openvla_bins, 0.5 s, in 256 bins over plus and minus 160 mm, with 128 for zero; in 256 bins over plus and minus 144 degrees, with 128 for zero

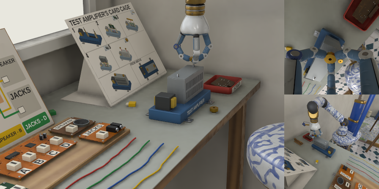R 164 -103 1482, 2 95 32, 87 14 -47, 20, tips 0 -21 132, 14 8 132, -14 7 132. Camera 503, -2 -95 -32

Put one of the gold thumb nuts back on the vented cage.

128 133 129 128 128 128 8 128 128 128 128 128 128 128 128 128
